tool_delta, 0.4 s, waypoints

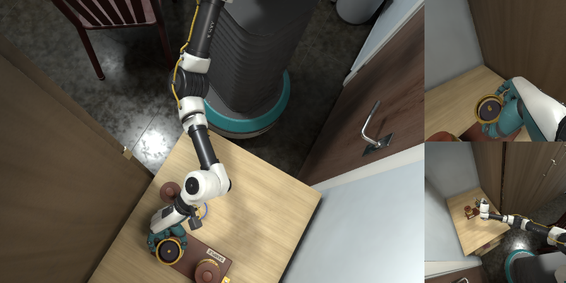R -112 953 -57, 5 72 -69, -100 0 -7, 44, tips 15 5 124, 15 86 126, 6 44 67, -10 42 59, -21 40 54. Base. Camera 1080, 1 97 25, 100 -1 0

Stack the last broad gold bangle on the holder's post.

R484500516500500500485t501505500i501495500m500500500r501499500l501500500 B500500500
